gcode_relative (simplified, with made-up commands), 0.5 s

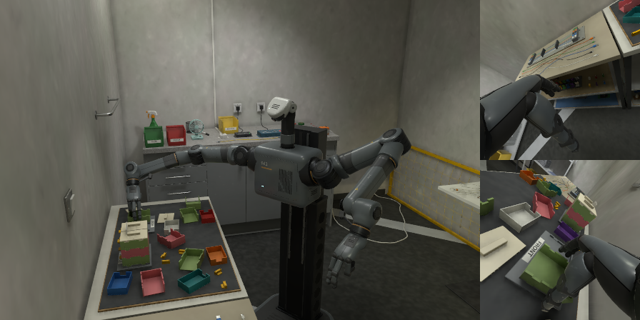R 466 -606 889, 1 1 -100, 61 79 1, 96, tips 17 -11 122, 29 104 124, 6 105 125, -13 41 66. L 421 467 976, 0 0 -100, -100 9 0, 96, tips 17 13 122, 29 -106 123, 6 -107 125, -13 -40 67. Base. Camera 1412 898 1681, -72 -63 -29, -65 76 -1

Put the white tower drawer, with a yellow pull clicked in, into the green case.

T1 G91 G1 X-9.0 Y28.6 Z32.9 A-0.2 B-0.1 C13.5 S85.4
T1 M100 (thumb) 0.0 5.5 1.3
T1 M100 (index) 0.2 -3.8 0.5
T1 M100 (middle) 0.0 -3.9 0.0
T1 M100 (ring) 0.2 -1.0 -0.1
